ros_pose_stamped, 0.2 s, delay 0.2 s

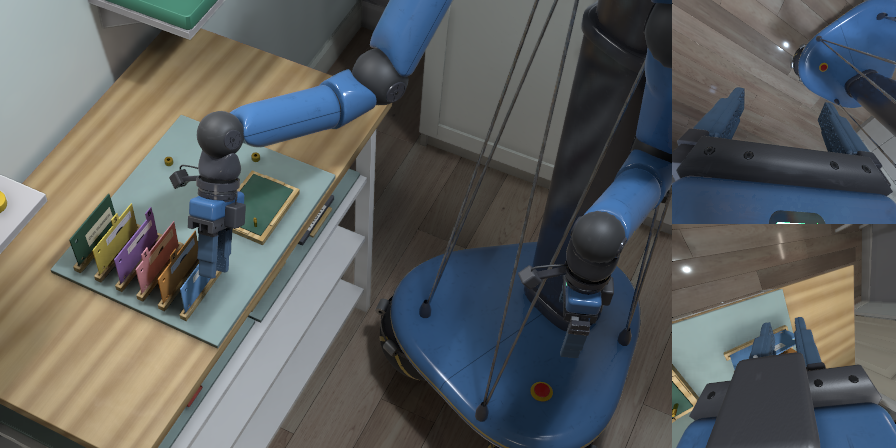R 662 -150 121, 40 39 -83, 79 30 53, 28. L 267 282 106, 3 -1 -100, -69 -72 -1, 94. Base. Camera 1164 850 1607, -38 -50 -78, -80 61 0
right_pose: {position: {x: 0.6622, y: -0.1495, z: 0.1207}, orientation: {x: 0.518, y: 0.803, z: 0.288, w: 0.066}}
right_gripper: {position: 0.0284}
left_pose: {position: {x: 0.2673, y: 0.2820, z: 0.1056}, orientation: {x: -0.928, y: 0.373, z: -0.015, w: 0.000}}
left_gripper: {position: 0.0940}
base: {forward: 0.0000, left: 0.0000, turn_left: 0.000}

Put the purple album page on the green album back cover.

right_pose: {position: {x: 0.6791, y: -0.1905, z: 0.1330}, orientation: {x: 0.612, y: 0.701, z: 0.360, w: 0.060}}
left_pose: {position: {x: 0.2672, y: 0.2819, z: 0.1055}, orientation: {x: -0.928, y: 0.373, z: -0.015, w: 0.000}}
base: {forward: 0.0001, left: 0.0001, turn_left: 0.000}
